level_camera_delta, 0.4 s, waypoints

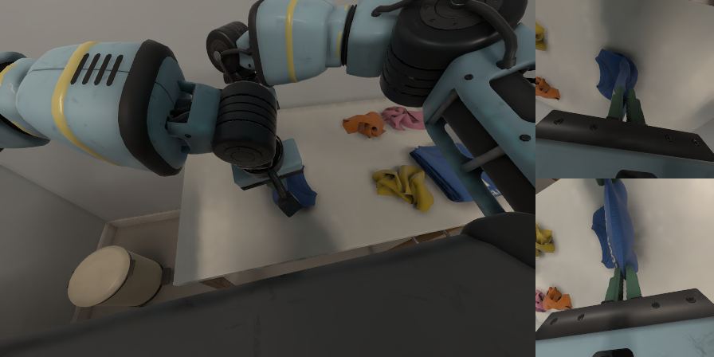R -5 325 360, 30 94 -18, -94 26 -22, 7. L 19 326 223, 21 94 28, -95 26 -17, 8. Base. Head -11 54. Camera 1281, 0 81 58, 100 0 0

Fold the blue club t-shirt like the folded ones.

R492506498500500500497 L492506498500500500498 B500500500
